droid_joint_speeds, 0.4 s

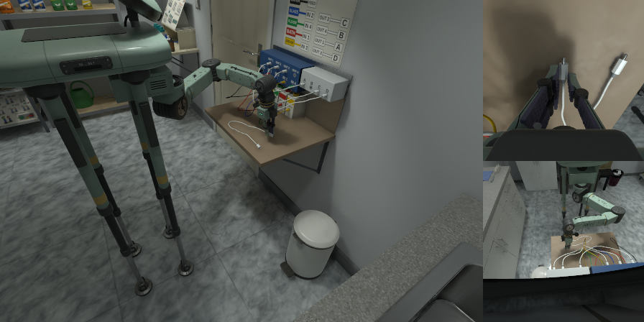R joints -41 95 81 122 -90 -91 -4, 642 -150 847, 15 -3 -99, -97 -22 -14, 13. Torso joints 600. Base. Camera -9 -960 1495, 41 66 -63, 86 -51 2

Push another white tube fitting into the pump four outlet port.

[-0.06, 0.26, -0.41, -0.07, -0.47, -0.26, -0.39, 1.00, 0.009, 0.000, 0.000, 0.000]
